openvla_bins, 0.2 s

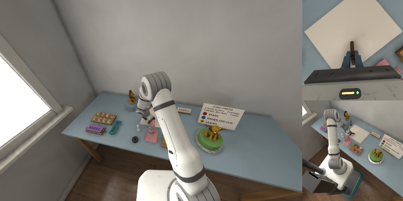R 0 163 911, 32 47 82, 69 48 -55, 12. Base. Camera 778, 0 -75 -66

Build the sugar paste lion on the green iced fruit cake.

129 120 121 128 128 128 25 128 128 128
